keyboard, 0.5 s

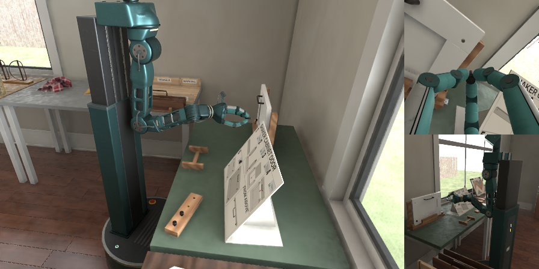R 207 484 1090, 98 9 -19, -18 -11 -98, 9, tips 0 -14 152, 10 6 152, -12 7 152. Base. Camera 712, 1 47 88, 100 -2 0

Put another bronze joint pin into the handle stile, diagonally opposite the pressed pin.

> d43 r8 w19 k4 q3 l3 x9 middle 0 -1 0
